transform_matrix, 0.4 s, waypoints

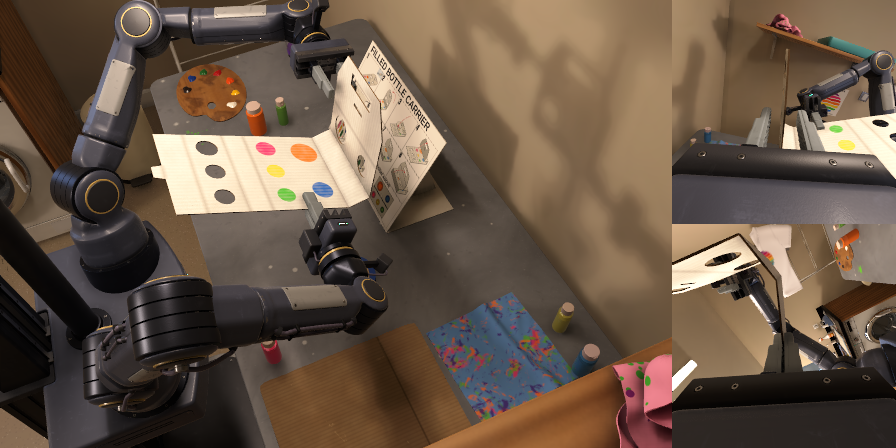R 440 -74 455, 1 100 0, -43 0 -90, 1. L 567 78 538, -1 -100 -1, -98 1 19, 32. Base. Camera 298 -717 1250, 17 58 -80, 93 -37 -8
right matrix: 0.905 -0.426 0.006 0.440 -0.005 0.004 1.000 -0.074 -0.426 -0.905 0.001 0.455; gripper: 0.001
left matrix: 0.191 -0.982 -0.009 0.567 -0.007 0.008 -1.000 0.078 0.982 0.191 -0.005 0.538; gripper: 0.032
base: 0.000 0.000 0.000

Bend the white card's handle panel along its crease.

right matrix: 0.905 -0.426 0.006 0.440 -0.005 0.004 1.000 -0.074 -0.426 -0.905 0.002 0.456; gripper: 0.000
left matrix: 0.193 -0.981 -0.003 0.567 -0.005 0.002 -1.000 0.079 0.981 0.193 -0.005 0.539; gripper: 0.000
